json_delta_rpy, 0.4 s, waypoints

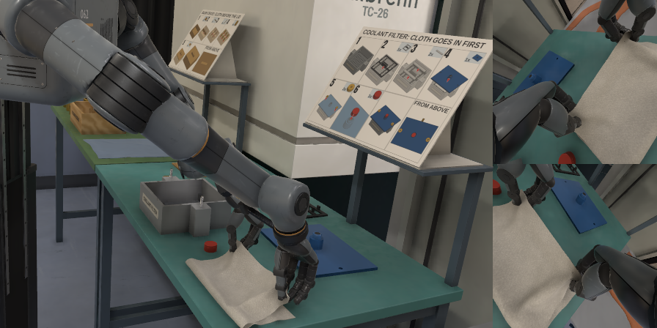R 574 -125 842, -14 -22 -97, 56 79 -26, 0, tips 14 43 122, 24 54 125, 6 58 125, -14 58 123. L 456 49 842, -25 -7 -97, -94 -24 26, 0, tips 16 -42 122, 24 -54 125, 6 -55 125, -13 -58 123. Base. Camera 558 -1060 1366, -9 96 -28, 99 12 10

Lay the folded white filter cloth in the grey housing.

{"right": {"position": {"x": 9.9, "y": 9.6, "z": 24.2}, "rotation": {"roll": 0.8, "pitch": -0.7, "yaw": -2.9}, "grip": 0.47, "thumb": {"thumb_x": 2.4, "thumb_y": -27.0, "thumb_z": 1.7}, "index": {"index_x": 2.2, "index_y": 23.9, "index_z": -0.4}, "middle": {"middle_x": 0.0, "middle_y": 19.1, "middle_z": -0.5}, "ring": {"ring_x": -1.6, "ring_y": 18.3, "ring_z": -1.4}}, "left": {"position": {"x": 20.5, "y": 10.3, "z": 24.9}, "rotation": {"roll": 0.3, "pitch": -1.3, "yaw": -3.0}, "grip": 0.47, "thumb": {"thumb_x": 0.3, "thumb_y": 25.7, "thumb_z": 1.4}, "index": {"index_x": 2.1, "index_y": -23.4, "index_z": -0.6}, "middle": {"middle_x": 0.0, "middle_y": -22.9, "middle_z": -0.2}, "ring": {"ring_x": -1.6, "ring_y": -19.4, "ring_z": -1.4}}, "base": {"forward": 0.2, "left": 0.0, "turn_left": 0.0}}
